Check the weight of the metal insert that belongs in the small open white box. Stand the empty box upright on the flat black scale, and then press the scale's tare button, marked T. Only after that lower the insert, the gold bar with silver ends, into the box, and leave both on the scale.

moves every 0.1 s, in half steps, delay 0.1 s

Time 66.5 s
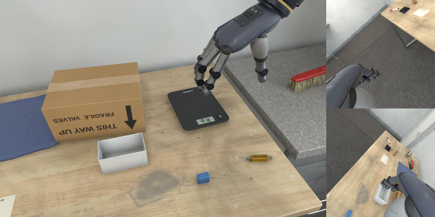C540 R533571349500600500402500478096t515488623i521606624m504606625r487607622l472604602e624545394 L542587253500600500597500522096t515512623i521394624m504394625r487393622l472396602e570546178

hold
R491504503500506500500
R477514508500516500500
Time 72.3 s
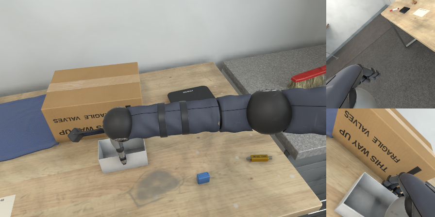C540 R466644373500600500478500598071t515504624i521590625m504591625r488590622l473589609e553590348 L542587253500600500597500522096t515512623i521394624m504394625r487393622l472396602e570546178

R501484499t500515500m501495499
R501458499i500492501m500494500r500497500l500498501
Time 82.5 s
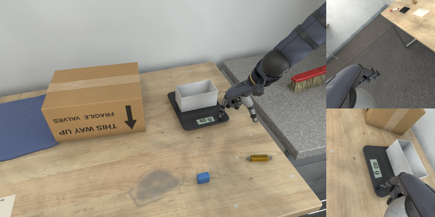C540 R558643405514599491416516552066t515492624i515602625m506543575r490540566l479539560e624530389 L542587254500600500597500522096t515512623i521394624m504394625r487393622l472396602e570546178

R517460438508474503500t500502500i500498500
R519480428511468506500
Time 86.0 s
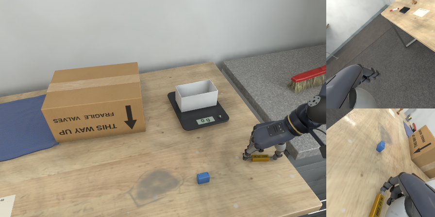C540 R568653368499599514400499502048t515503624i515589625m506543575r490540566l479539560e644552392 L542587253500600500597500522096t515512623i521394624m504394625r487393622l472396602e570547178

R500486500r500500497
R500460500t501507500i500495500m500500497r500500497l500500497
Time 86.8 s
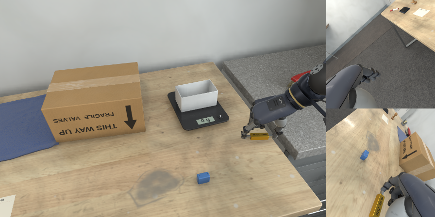C540 R562632377498599517400499498047t515504624i515589625m506544568r490541560l479540555e642528386 L542586253500600500597500522096t515512623i521394624m504394625r487393622l472396602e570547178

R444462583507490501500
R447466583508490503500
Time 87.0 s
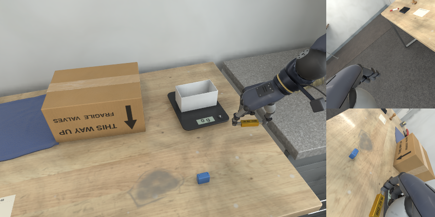C540 R556628387498598519400499495047t516504624i515589625m506544568r490541560l479540555e635522384 L542587253500600500597500522096t515512623i521394624m504394625r487393622l472396602e570547178

R447470583507490501500
R447476586507490501500t499506501i501494501m500500499r500501499
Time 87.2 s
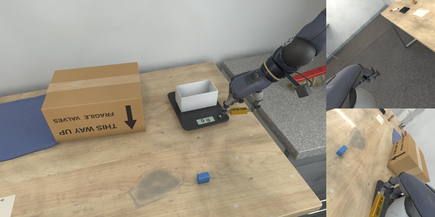C540 R552625393497598521400499492047t516504624i515589625m506544568r490541560l479540555e631519384 L542587253500600500597500522096t515512623i521394624m504394625r487393622l472396602e570547178

R444484589508490503500
R444490589508490503500
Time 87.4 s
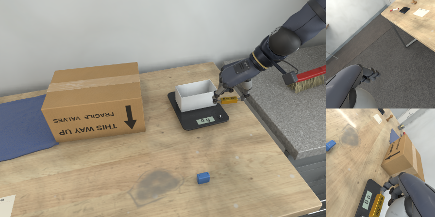C540 R546622403496597523401499488047t515504624i515589625m506544568r490541560l479540555e622516382 L542586253500600500597500522096t515512623i521394624m504394625r487393622l472396602e570547178

R446494590507490501500
R447498589508490503500
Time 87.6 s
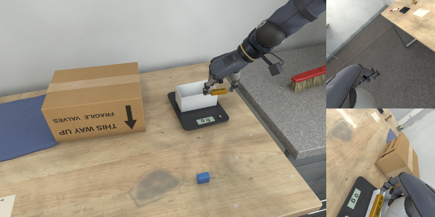C540 R540621412494597525401498484047t515504625i515589626m506544567r490542560l479540555e614517382 L542587253500600500597500522096t515512623i521394624m504394625r487393622l472396602e570547178

R450502583508492503500
R453504575507492501500
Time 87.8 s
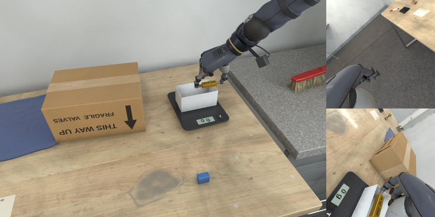C540 R532621424492596528402498479047t514504625i515589626m506544567r490542560l479540554e604522383 L542587253500600500597500522096t515512623i521394624m504394625r487393622l472396602e570547178

R466516556507494501500
R483534528
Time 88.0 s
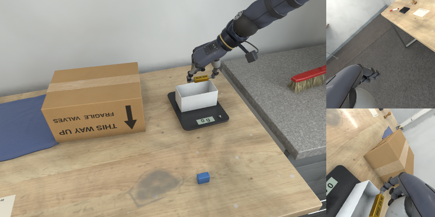C540 R528622432492595530403499476047t514504625i515589626m506544567r490542560l479540554e599527385 L542587253500600500597500522096t515512623i521394624m504394625r487393622l472396602e570547178

R496534507
R501516501
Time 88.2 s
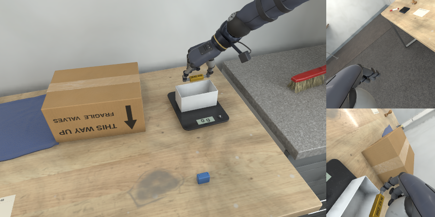C540 R526626434491595531403499476047t514504625i515589626m506544567r490542560l479540554e599531386 L542587253500600500597500522096t515512623i521394624m504394625r487393622l472396602e570547178

hold
hold
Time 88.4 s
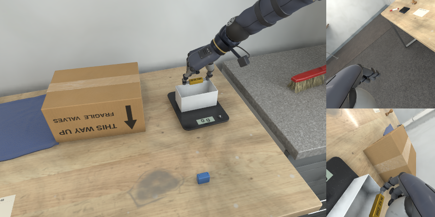C540 R526627434491595531403499476047t514504625i515589626m506544567r490542560l479540554e599532386 L542587254500600500597500522096t515512623i521394624m504394625r487393622l472396602e570547178

hold
hold
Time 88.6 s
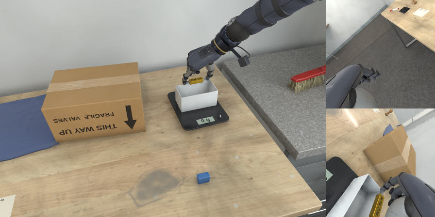C540 R527627434491594531403498476047t514504625i515589626m506544567r490542560l479540554e599532386 L542587253500600500597500522096t515512623i521394624m504394625r487393622l472396602e570547178

R500518500
R501538499
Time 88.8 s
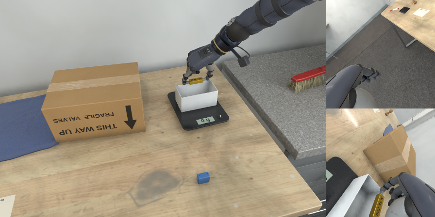C540 R526627434491594532403498476047t514504625i515589626m506544567r490542560l479540554e599533387 L542587253500600500597500522096t515512623i521394624m504394625r487393622l472396602e570547178

R501548499
R499546499t502506500
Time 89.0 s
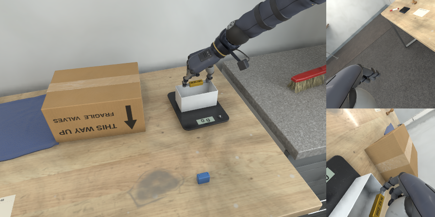C540 R527632434491594531403499476047t514504625i515589626m506544567r490542560l479540554e599537388 L542587253500600500597500522096t515512623i521394624m504394625r487393622l472396602e570547178

R500544500
R501544499
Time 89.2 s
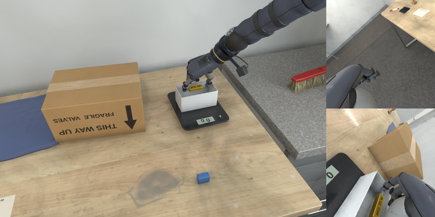C540 R526637434491595531403498476047t515504625i515589626m506544567r490542560l479540554e599541389 L542587253500600500597500522096t515512623i521394624m504394625r487393622l472396602e570547178

R501542499
R500538500
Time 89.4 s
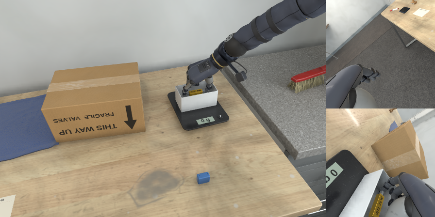C540 R527641434491595531403499476047t516504624i515589626m506544567r490542560l479540554e599543390 L542587253500600500597500522096t515512623i521394624m504394625r487393622l472396602e570547178

R500528500
R500520500
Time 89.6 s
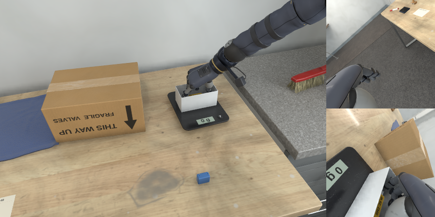C540 R527646434491595531403499476047t516504624i515589626m506544567r490542560l479540554e599548391 L542587253500600500597500522096t515512623i521394624m504394625r487393622l472396602e570547178

R499510499t499506500
hold
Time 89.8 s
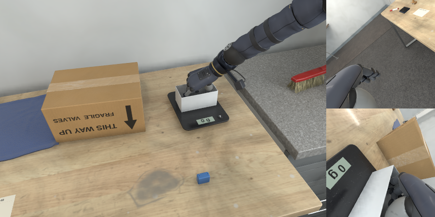C540 R526648434491594532403499476047t516504624i515589626m506544567r490542560l479540554e599549391 L542587253500600500597500522096t515512623i521394624m504394625r487393622l472396602e570547178

hold
hold
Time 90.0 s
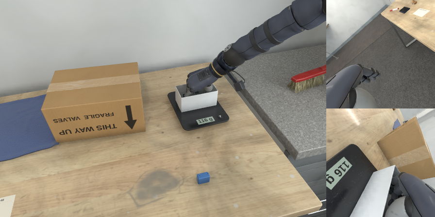C540 R526648434491594532403499476047t515504624i515589626m506544567r490542560l479540554e599549391 L542587253500600500597500522096t515512623i521394624m504394625r487393622l472396602e570547178

Rt500504500i500496500
Rt500502500i500499500
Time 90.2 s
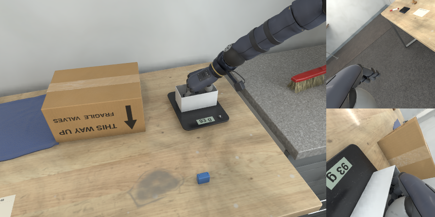C540 R526648434491594532403499476047t515504624i515589626m506544567r490542560l479540554e599549391 L542587253500600500597500522096t515512623i521394624m504394625r487393622l472396602e570547178

Rt500499500i500501500
Rt500498500i500502500
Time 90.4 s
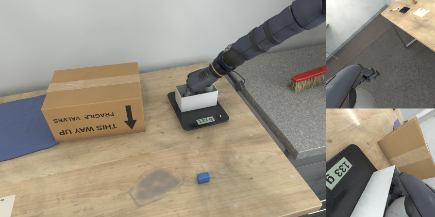C540 R526648434491594532403499476048t515503624i515590626m506544567r490542560l479540554e599549391 L542587253500600500597500522096t515512623i521394624m504394625r487393622l472396602e570547178

Rt500496500i500503500
Ri500503500
